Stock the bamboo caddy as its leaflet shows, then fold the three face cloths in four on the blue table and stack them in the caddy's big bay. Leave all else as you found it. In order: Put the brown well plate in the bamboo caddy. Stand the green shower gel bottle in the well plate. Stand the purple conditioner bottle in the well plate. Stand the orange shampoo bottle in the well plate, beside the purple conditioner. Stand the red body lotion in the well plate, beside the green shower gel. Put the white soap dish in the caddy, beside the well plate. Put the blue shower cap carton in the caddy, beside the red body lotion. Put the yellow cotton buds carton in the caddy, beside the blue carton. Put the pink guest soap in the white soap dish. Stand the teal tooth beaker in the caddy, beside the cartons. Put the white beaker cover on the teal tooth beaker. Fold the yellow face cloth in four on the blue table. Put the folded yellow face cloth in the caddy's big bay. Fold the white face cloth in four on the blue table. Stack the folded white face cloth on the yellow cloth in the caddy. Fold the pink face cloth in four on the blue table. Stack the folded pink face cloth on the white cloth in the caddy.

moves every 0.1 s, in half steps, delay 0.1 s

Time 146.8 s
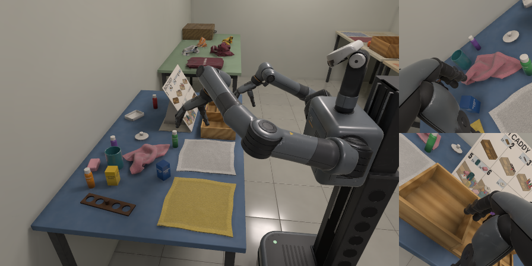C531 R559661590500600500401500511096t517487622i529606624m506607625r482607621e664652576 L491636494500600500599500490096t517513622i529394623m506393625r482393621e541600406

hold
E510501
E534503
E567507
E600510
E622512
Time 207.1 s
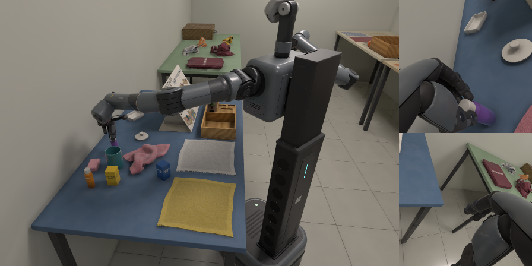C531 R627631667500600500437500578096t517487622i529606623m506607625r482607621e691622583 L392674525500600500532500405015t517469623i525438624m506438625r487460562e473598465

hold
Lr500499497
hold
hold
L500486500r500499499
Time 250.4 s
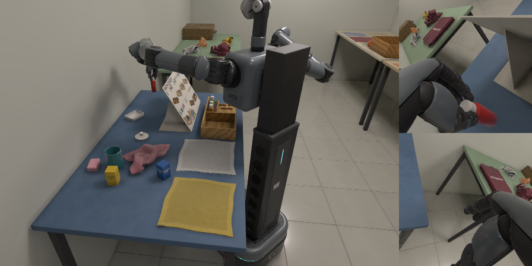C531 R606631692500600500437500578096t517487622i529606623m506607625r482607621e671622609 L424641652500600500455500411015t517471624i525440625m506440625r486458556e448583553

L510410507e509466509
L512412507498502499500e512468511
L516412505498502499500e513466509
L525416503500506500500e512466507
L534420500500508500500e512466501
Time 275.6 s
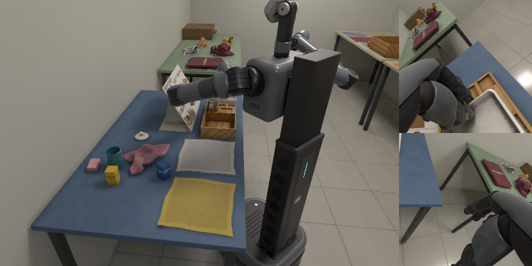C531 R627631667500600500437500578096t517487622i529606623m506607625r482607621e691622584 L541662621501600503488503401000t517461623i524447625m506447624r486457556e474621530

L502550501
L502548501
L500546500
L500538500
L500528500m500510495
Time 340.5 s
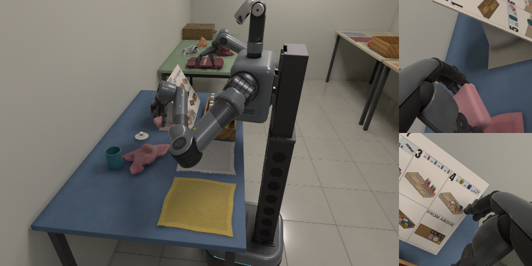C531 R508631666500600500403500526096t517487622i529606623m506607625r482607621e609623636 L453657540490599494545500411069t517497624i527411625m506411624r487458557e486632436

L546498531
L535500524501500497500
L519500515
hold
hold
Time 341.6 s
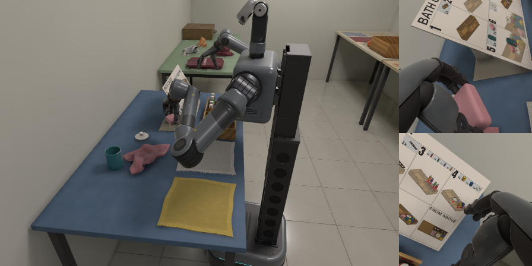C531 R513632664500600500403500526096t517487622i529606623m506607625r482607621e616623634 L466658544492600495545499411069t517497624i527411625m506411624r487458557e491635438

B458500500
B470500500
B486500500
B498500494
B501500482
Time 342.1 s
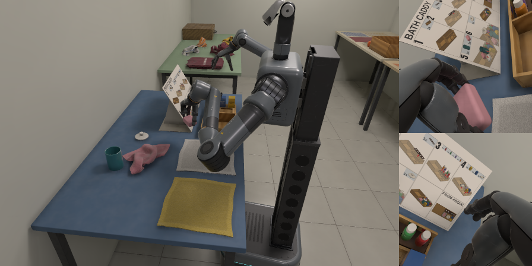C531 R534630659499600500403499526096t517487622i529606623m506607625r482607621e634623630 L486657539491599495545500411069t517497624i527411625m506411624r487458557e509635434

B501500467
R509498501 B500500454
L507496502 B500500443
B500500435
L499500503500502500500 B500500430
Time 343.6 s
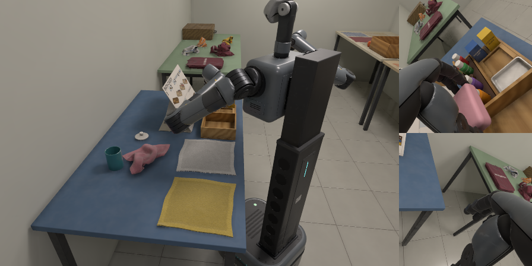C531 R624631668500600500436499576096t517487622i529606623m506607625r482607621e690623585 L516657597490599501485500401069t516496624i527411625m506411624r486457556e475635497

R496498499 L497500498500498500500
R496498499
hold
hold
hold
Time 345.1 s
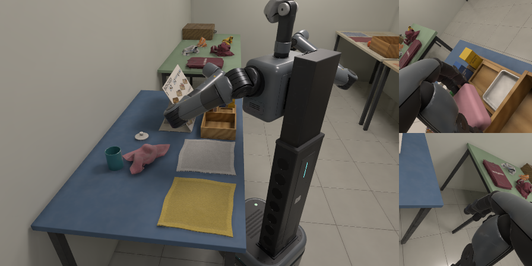C531 R626631667500600500437500577096t517487622i529606623m506607625r482607621e691623584 L524658603491600504455500411069t516497624i527411625m506411624r486457556e474633504

L524502515500534500500
L522504514501534498500
L521504513501534498500
L519504511500534500500
L519504511500534500500
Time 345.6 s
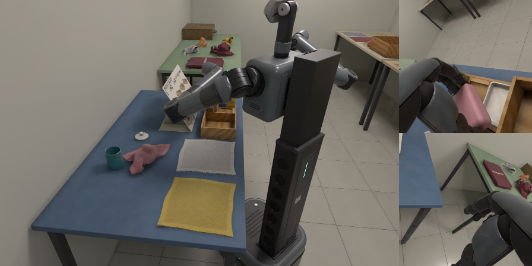C531 R626631667500600500437500577096t517487622i529606623m506607625r482607621e691623584 L530659607493599507429500430069t516497624i527411625m506411624r486457556e473631511

L519504511500534500500
L518506509500534500500
L518508506501534498500t503481500
L515508503501534498500
L515508503500534500500
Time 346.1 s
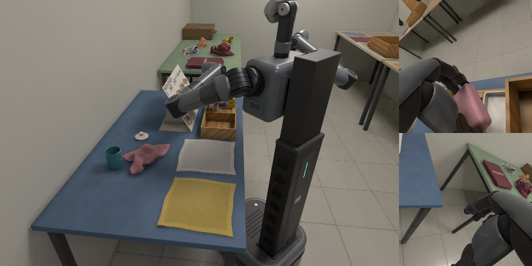C531 R626631667500600500437500577096t517487622i529606623m506607625r482607621e691623584 L535661610496599509410500457069t517497624i527411625m506411624r486457556e474629519

L515510503500534500500
L515512503500532500500
L515516503500532500500
L513520502500534500500
L509526501500534500500
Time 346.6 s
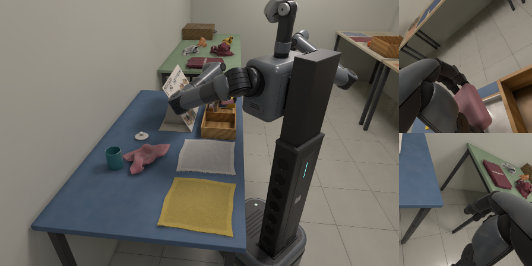C531 R626631667500600500437500577096t517487622i529606623m506607625r482607621e691623584 L539665611499599510401500487069t518497624i527411625m506412625r486457556e477628527

L509530501500532500500
L506538502500526500500t500481500
L503544500500518500500
L501544498500510500500
L500538500
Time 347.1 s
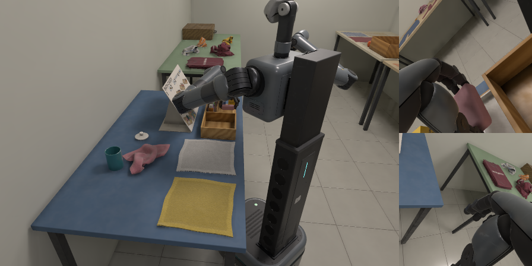C531 R626631667500600500437500577096t517487622i529606623m506607625r482607621e691623584 L541675611502599510401500512069t517497624i527411625m506411625r486457556e480630532

L500522500
hold
hold
L497504500
L494510501
L493514502
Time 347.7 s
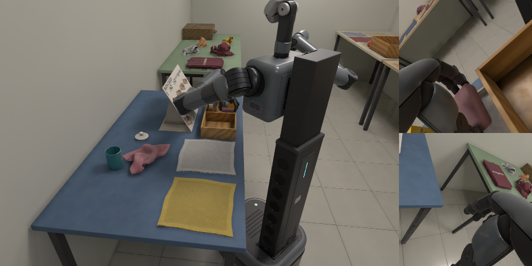C531 R626631667500600500437500577096t517487622i529606623m506607625r482607621e691623584 L541680611501599510401500512069t517497624i527411625m506411625r486457556e482632532

L495516504
L497518500
L498518499
L500516500
L500512500
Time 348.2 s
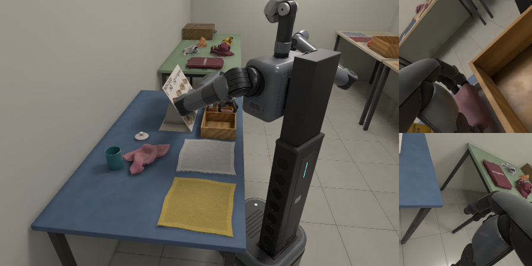C531 R626631667500600500437500577096t517487622i529606623m506607625r482607621e691623584 L540684611502599510401500512069t517497624i527411625m506411625r486457556e482634532

L500510500
L500510500
hold
hold
hold
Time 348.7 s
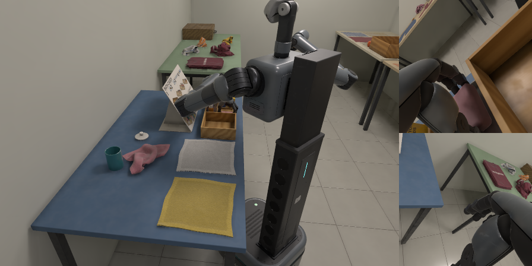C531 R626631667500600501437499577096t517487622i529606623m506607625r482607621e691623584 L540686612502599510401501512069t516497624i527411625m506411625r486457556e483634532

L500508500t501491500i500504500m500505499
Lt500501500i500501500m500501500
Li500499500m500499500
Lt500501500i500498500m500498500
Lt500501500i500497500m500497500
Lt500502500i500496500m500497500
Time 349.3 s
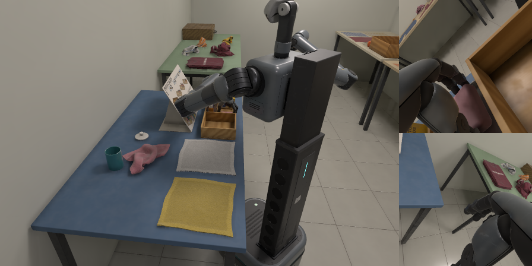C531 R626631667500600501437499577096t517487622i529606623m506607625r482607621e691623584 L540686612503599510401501512072t516499624i527411624m506410624r486457556e483634532

Li500495500
hold
Lt500502500
hold
Lm500498500
Lt500503500m500498501
Li500500501m500497501
Li500501501
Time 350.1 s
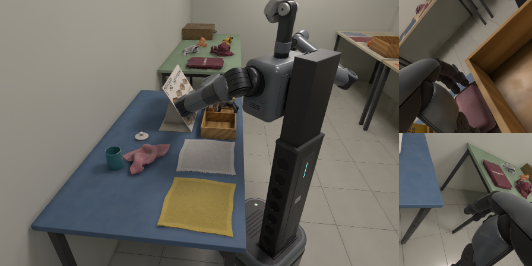C531 R626631667500600501437499577096t517487622i529606623m506607625r482607621e691623584 L540686612502599510401501512076t517500624i528406624m506409624r486457556e483634532

Li500501500
Li500499500m500498500r500503510
Lt500501500i500501500m500501500
Lt500496501i500503501m500504500r500501507
Lr500499500
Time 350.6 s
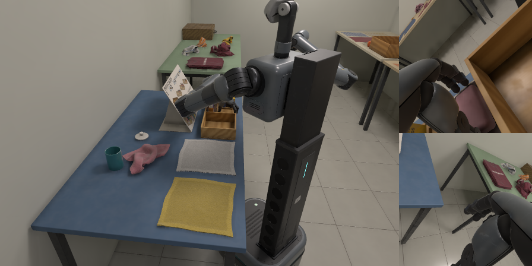C531 R626631667500600500437499577096t517487622i529606623m506607625r482607621e691623584 L540687612502599510401500512079t517500624i528405625m506406625r487460565e483635532

L497490500r500500498
L497472500t500498500i500503500r500500497
L500452500500498500500
L501438498500494500500t500497500i500501500r500499498
L503432500497486500500t500504499i500498500m500496500r500500505
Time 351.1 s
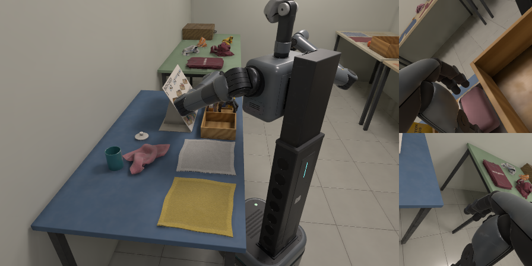C531 R626631667500600500437500577096t517487622i529606623m506607625r482607621e691623584 L540679612501599510401500511071t517496625i528408625m506409625r487459562e481632532

L503434500496478499500r500501505e484476498
L503448500496474499500
L503466500498470499500t500502499
L504480501498468499500
L503484500497466498500
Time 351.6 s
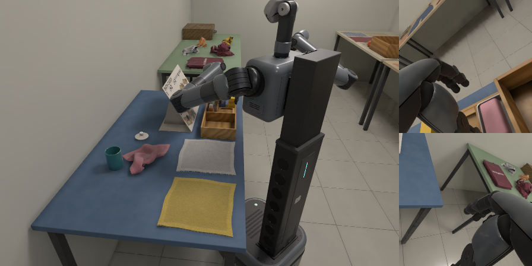C531 R626631667500600500437500577096t517487622i529606623m506607625r482607621e691623584 L540666612500600508400501491078t517500624i528407625m506406625r487460567e478628530

L504484501498466499500
L503486502498468499500
L503488500498468499500
L503492500500476497500
hold
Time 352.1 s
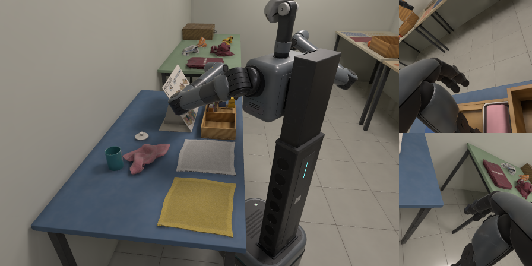C531 R626631667500600500437500577096t517487622i529606623m506607625r482607621e691623584 L541662612499600506408501460078t517501623i528407625m506405625r487460567e476629525

L499500502500498500500
L499500502
hold
hold
B500500506
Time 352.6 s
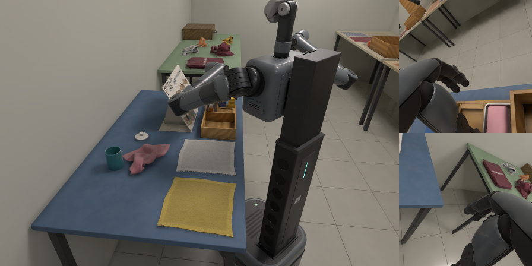C531 R626631667500600500437500577096t517487622i529606623m506607625r482607621e691623584 L542662612499600505410502456078t517501623i528407625m506405625r487460567e476629525

B500500517
B500500531
R496500499 L496500499 B500500544
B500500555
R496498499 L497500497 B500500564
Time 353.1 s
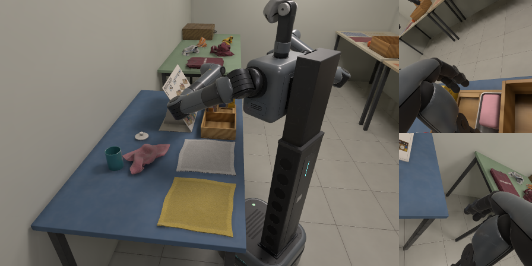C531 R611631670500600500429499571096t517487622i529606623m506607625r482607621e685623592 L532662606498600505415502447078t517501623i528407625m506405625r487460567e476629516

B500500570
B500500574
L500500500500498500500 B500500576
B500500576
B500500574
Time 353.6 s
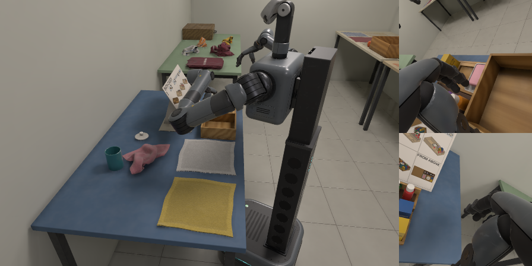C531 R569631670500600500413500549096t517487622i529606623m506607625r482607621e663622614 L511662587497600505433502426078t517501623i528407625m506405625r487460567e481629485

B500500570
R500500500 B500500563
B500500553
B500500542
R503500501 B500500530
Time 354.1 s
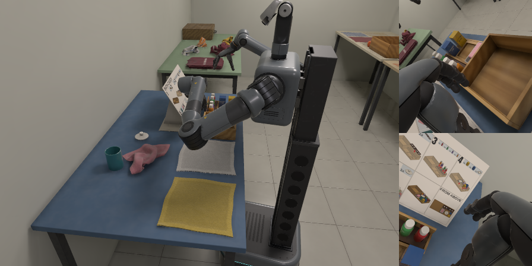C531 R532631659500600500403500526096t517487622i529606623m506607625r482607621e634622630 L496662565496600504454502411078t517501623i528407625m506405625r487460567e495629456

L503500501 B500500517
R505500503 L503500503500502500500
hold
hold
hold
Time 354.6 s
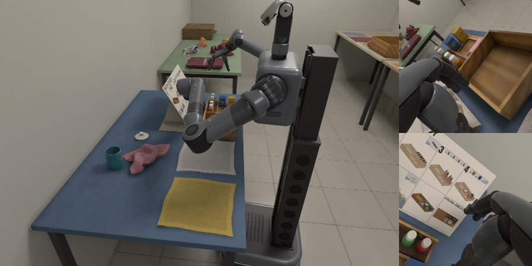C531 R529631658500600500403500523096t517487622i529606623m506607625r482607621e630623631 L496662562496600504455502410078t517501623i528407625m506405625r487460567e497630453

hold
L498498494500492500500t500502500i500497499m500498499
L499496488500486500500t500508500i501492500m500493500
L496496480499480498500i501492500m500492500
L493496477499474498500
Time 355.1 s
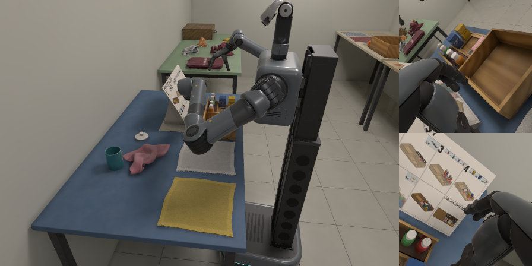C531 R529631658500600500403500523096t517487622i529606623m506607625r482607621e631623631 L495661561496600504462502408089t516506624i528400625m506401625r487460567e497630452

L490496474500472500500t500502500i500499500
L490496472500470500500
L486494473499468498500
L481494472499468498500
L479496471499468498500
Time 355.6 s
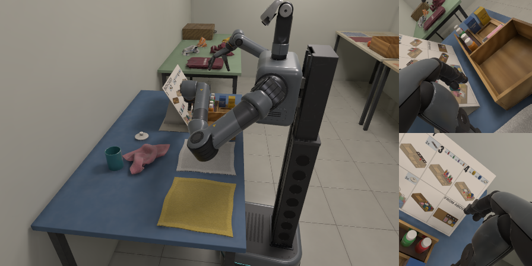C531 R529631658500600500403500523096t517487622i529606623m506607625r482607621e631623631 L491660553496600502492502400096t516510623i529398625m506397625r487460567e502631441

L478496469499468498500
L476496469500466500500
L474496470500468500500
L470496469499468498500
L470496469499468498500
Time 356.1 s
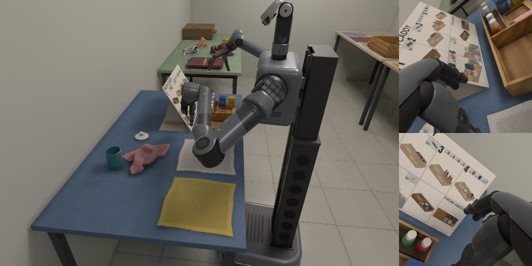C531 R529631658500600500403500523096t517487622i529606623m506607625r482607621e630623631 L485659545497600502520502402095t516509623i529398625m506397625r487460567e506631435

L468498468499468498500
L466498468499468498500
L464496469500468500500
L464498469500468500500
L463498467499468498500
